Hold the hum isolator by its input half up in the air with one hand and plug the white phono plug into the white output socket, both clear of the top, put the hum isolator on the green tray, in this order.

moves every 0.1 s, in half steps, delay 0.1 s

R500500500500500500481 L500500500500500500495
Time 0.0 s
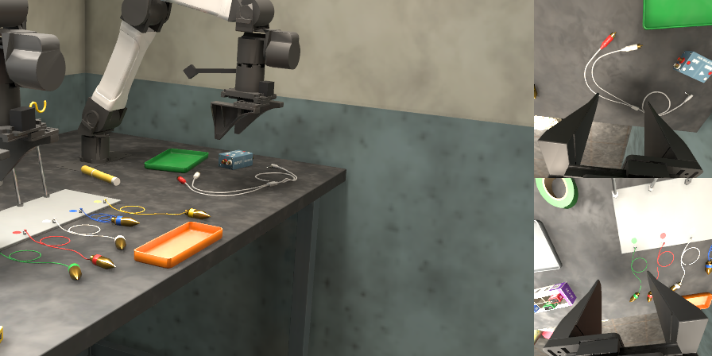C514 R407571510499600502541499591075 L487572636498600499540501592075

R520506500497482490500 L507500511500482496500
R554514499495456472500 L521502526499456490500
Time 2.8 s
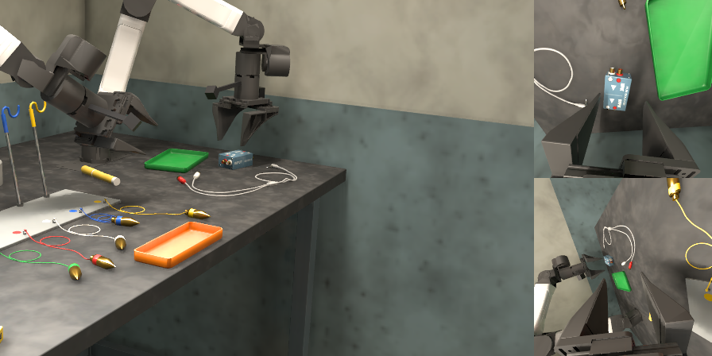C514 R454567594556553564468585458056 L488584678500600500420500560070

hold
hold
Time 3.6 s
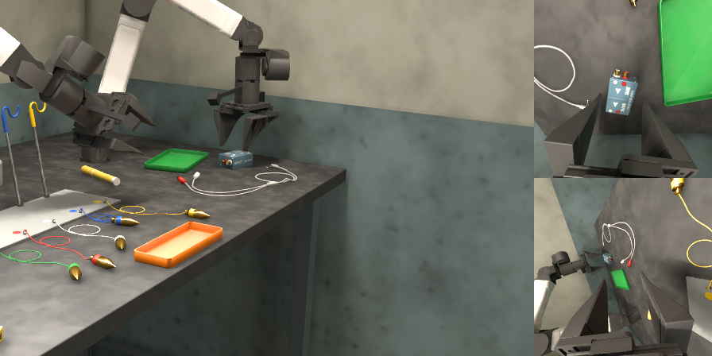C514 R453568595555553564469585458056 L490588676503600500418502557067

L490552485495498507500
L489536491
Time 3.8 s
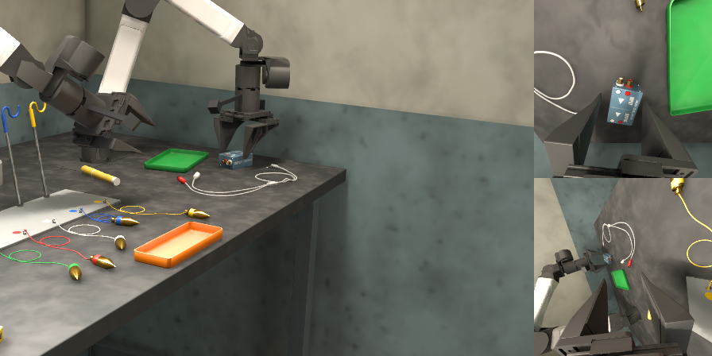C514 R453568595555553564469585458056 L490592674502600499417502556067

L491524493497500506500
hold
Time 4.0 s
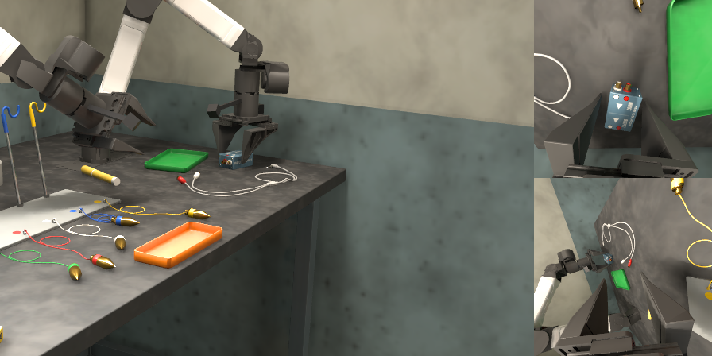C514 R453568595555553564469585458056 L489594674501600499417502556067

hold
L497512494498500502460
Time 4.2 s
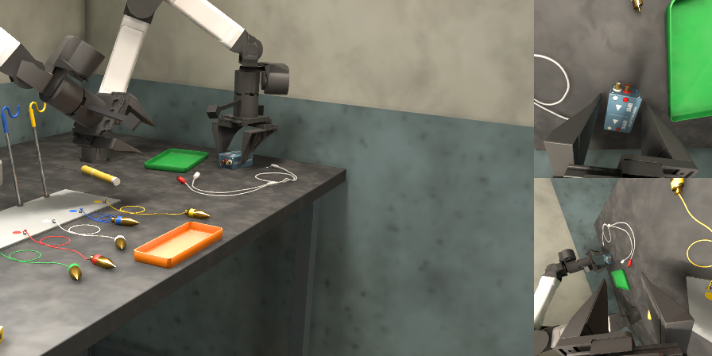C514 R453568595555553564469585458056 L489595674501600499417501556067

L497510494498500502460
L497510494498500502460
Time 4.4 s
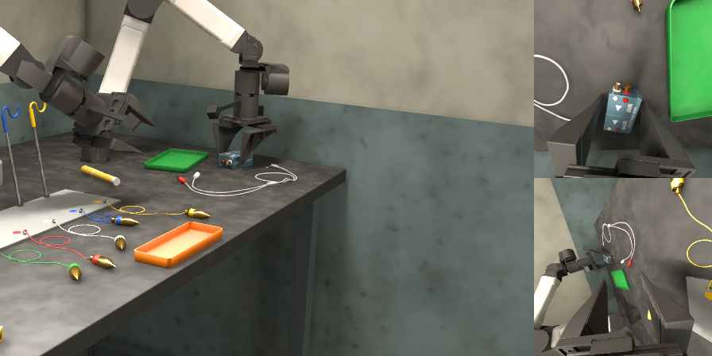C514 R453568595555553564469585458056 L489595674500600499418501557052

L497510494498500502460
L497510494498500502490
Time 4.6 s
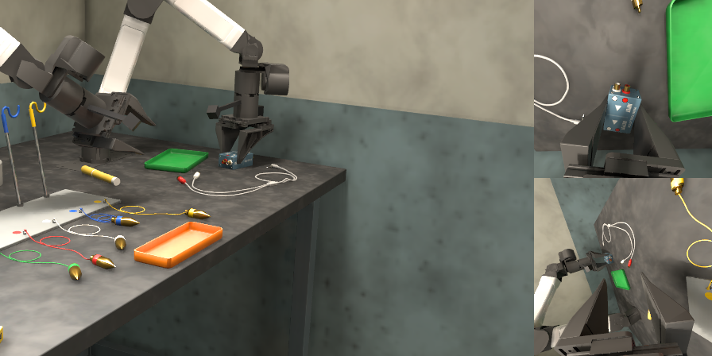C514 R453568595555553564469585457056 L489595674500600499417501556044

L497510494498500502490
L497510494498500502490
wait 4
L488466485494500505500
L481428472488502505500
L488408437478510502500
L504402397469518495500
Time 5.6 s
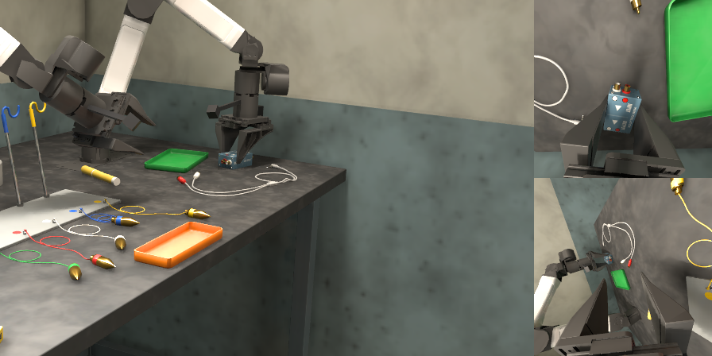C514 R453568595555553564469585457056 L487594673498600498417500556044

L510422358461528494500
L503452329456534498500
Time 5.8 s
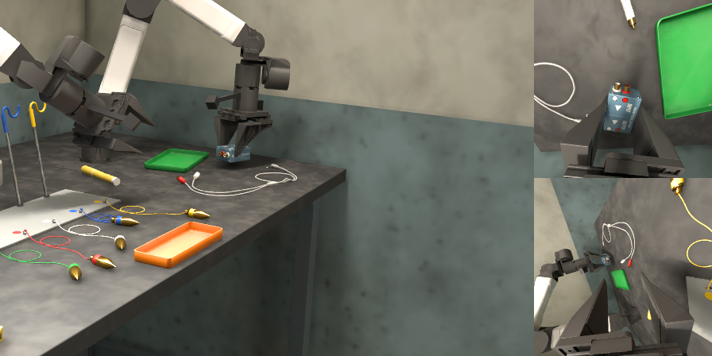C514 R453568595555553564469585457056 L487588670498600494419501558044

L489472314452538503500
L479482311450538507500
